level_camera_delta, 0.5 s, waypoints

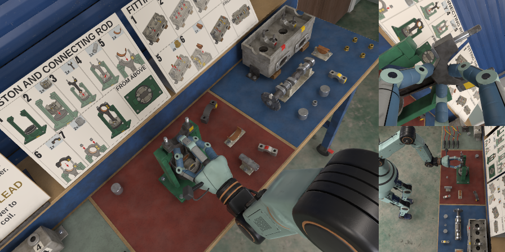R -127 641 370, -64 -13 75, 70 -50 51, 22, tips 0 -21 146, 15 9 145, -17 9 146. Base. Camera 863, -14 83 54, 99 17 0

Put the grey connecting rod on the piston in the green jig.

R499510501500500500486t500523487i473484481m533483476
